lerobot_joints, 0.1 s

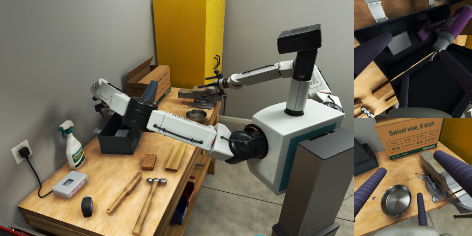R joints 114 34 50 85 4 11 66, 875 -104 217, 81 47 -34, 57 -54 62, 116. L joints 132 55 32 62 -20 -66 -122, 764 549 230, 50 -26 -83, 66 -50 55, 116. Torso joints 773. Camera -500 734 873, 80 -36 -49, -43 -90 -3
{"right_j1.pos": 113.8, "right_j2.pos": 34.2, "right_j3.pos": 50.0, "right_j4.pos": 85.3, "right_j5.pos": 4.3, "right_j6.pos": 10.5, "right_j7.pos": 66.0, "right_grip.pos": 100, "left_j1.pos": 132.5, "left_j2.pos": 55.3, "left_j3.pos": 32.1, "left_j4.pos": 62.0, "left_j5.pos": -19.9, "left_j6.pos": -66.0, "left_j7.pos": -122.2, "left_grip.pos": 100, "t1.pos": 772.9}

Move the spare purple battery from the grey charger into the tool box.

{"right_j1.pos": 113.8, "right_j2.pos": 34.2, "right_j3.pos": 50.0, "right_j4.pos": 85.2, "right_j5.pos": 4.3, "right_j6.pos": 10.5, "right_j7.pos": 66.0, "right_grip.pos": 100, "left_j1.pos": 132.9, "left_j2.pos": 55.2, "left_j3.pos": 32.2, "left_j4.pos": 61.4, "left_j5.pos": -19.4, "left_j6.pos": -67.4, "left_j7.pos": -121.8, "left_grip.pos": 100, "t1.pos": 772.9}
